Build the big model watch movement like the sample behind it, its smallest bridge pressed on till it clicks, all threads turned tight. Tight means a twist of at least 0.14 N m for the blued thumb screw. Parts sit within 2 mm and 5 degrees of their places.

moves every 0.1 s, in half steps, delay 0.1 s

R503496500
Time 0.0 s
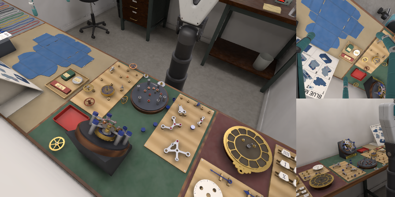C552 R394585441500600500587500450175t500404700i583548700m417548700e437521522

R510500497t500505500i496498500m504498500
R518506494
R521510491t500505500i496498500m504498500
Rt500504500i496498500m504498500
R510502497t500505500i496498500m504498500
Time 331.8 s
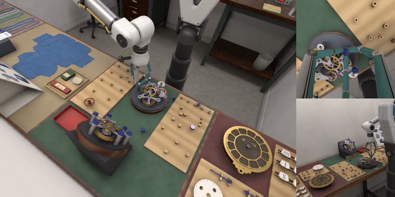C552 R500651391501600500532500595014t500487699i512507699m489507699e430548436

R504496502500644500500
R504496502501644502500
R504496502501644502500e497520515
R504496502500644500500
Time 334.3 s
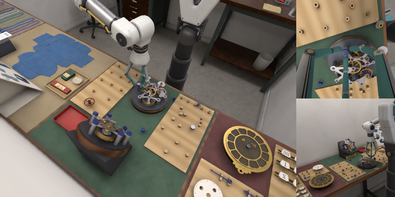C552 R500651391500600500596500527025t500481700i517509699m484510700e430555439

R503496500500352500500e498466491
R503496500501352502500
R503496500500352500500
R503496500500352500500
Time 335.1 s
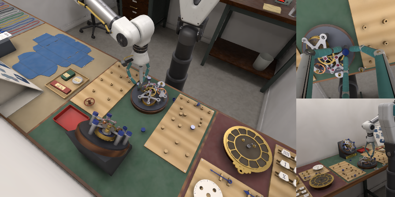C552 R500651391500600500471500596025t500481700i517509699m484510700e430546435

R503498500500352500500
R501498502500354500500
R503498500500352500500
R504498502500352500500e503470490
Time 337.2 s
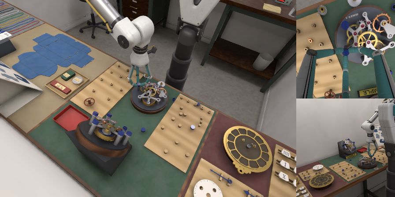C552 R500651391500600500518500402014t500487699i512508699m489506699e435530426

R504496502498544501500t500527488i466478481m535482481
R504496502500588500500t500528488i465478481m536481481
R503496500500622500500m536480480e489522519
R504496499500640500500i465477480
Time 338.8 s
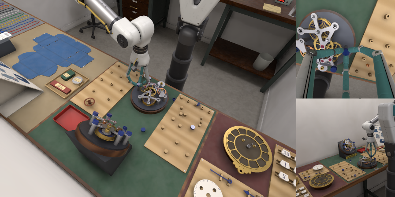C552 R500652391501600500437501577013t500488698i513507699m490507699e431543433

R500496500500578500500i463479480
R500496500500568500500e495508514
R501496502500564500500
R501496502500562500500i463480480m534478481
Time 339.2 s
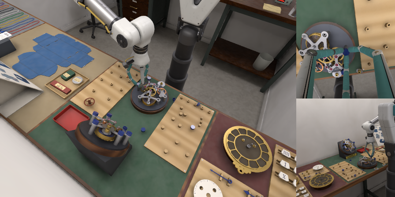C552 R500651391501600500476500597013t500488698i513506699m491508699e430546435

R501496502501562502500
R500496503500562500500i461482480m532475481
R500496503501562502500
R500496503500562500500i459486480m529472481e495506514
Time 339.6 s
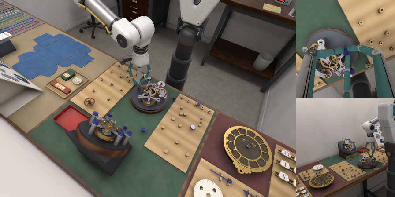C552 R500651391501600500509500600014t500488698i514503699m493510699e430548436

R500496503501564502500
R500496503500564500500i459487480m528471481
R500496503501564502500i458488480m528470481
R501496504500560500500t501527489m528469481
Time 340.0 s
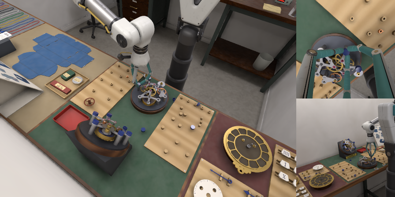C552 R500651391501600500542500591014t500488698i514503699m493510699e430550437

R501496504501550502500t501527489i458489480m528468481
R502496503500538500500
R502496503501528502500t501527489i457491480m527467481
R502496503500524500500t501527488m526466480
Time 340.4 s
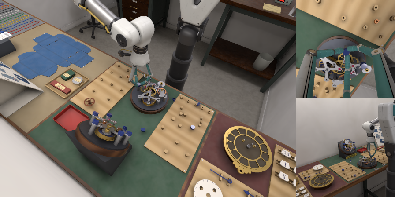C552 R500651391500600500564500577014t500488698i514503699m493511699e430552438

R503498500500496500500t501527489i456492479m526465480
hold
Rt501527489i458494480
hold
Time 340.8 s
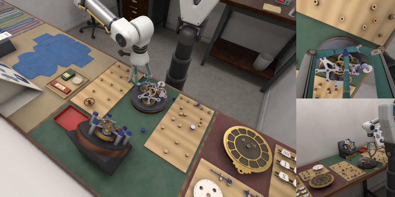C552 R500652391501600500565500576013t500488698i512503698m490509699e430552438

Rt501527489i458494480m529465479
R507498500500506500500
R507498500500528500500
R507498500501542502500t501526489i457495480m529464479
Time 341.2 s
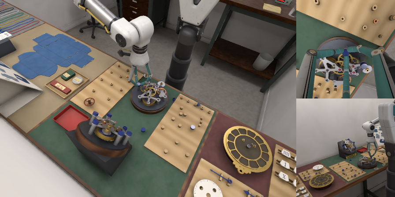C552 R500652391501600500565500576013t500488698i512504698m489509699e430552438

R507498500501538502500
Rt501526489i456497480m528463479
R506498501498512501500
Rt501526489i456500480m527462478
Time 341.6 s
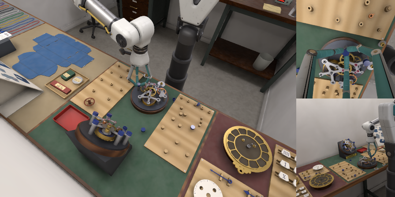C552 R500652391500600500577500563013t500488698i512502698m490509699e430553438

hold
R506498498500502500500t501526489i455501480m527461478
hold
Rt501526489i455502480m526460478
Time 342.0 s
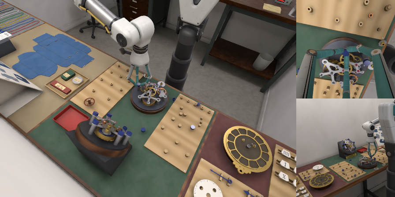C552 R500652391500600500578500563013t500488698i512503698m489509699e430554438

R503498500500500500500t501526489
Rt501526490m526459478
Rt501526490i456502481
Rt501526490
R503498500500500500500t501526490
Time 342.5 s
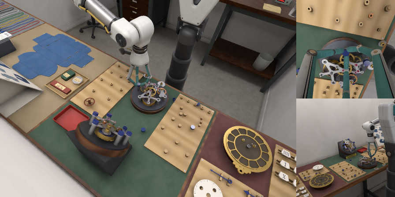C552 R500652391500600500578500563013t500488698i512503698m489509699e430553438

Rt501526490
Rt501526490
Rt501526490
Rt501522492i464494484m524464482
R504498499t500509497i485498495m512487495
R506498498500504503500t500499500i500501500m500500501
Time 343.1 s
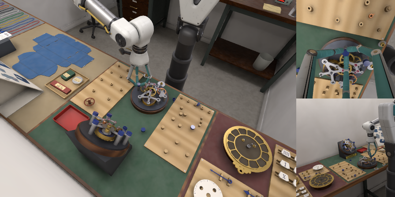C552 R500652391501600500577500564013t500488698i512502698m489509699e430553439

R506498498i501502500m499500500
R507498500500504500500t500499500i500502500m497500500
R506498501500502500500t500498500i500502500m496500500
hold
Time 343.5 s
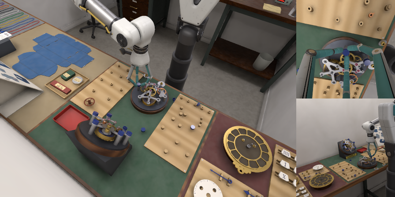C552 R500651391500600500578500563018t500485699i516503699m488510699e430553438

Ri499502499m498501500
Ri499502499
R502486499500494500500
R502470496500486500500
R506466478500468500500i499500500
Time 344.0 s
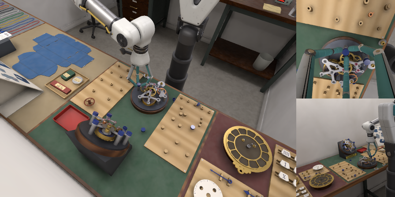C552 R500651391500600500578500563022t500484699i515506698m485511699e430553438

R510472454500450500500t500499500i501501500m499500500
R515482428500432500500t500498500i502502501m498500500
R518490408500418500500t500497501i502503501m498499500
R523496395500406500500e537484424
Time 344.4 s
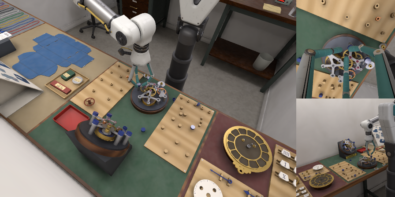C552 R501647385500600500562500578023t500483699i516507698m484511700e431551434

R524500386500398500500
R523506382498392501500t500499500i501501500
R523512379498390501500
R522522385497392500500i500501500
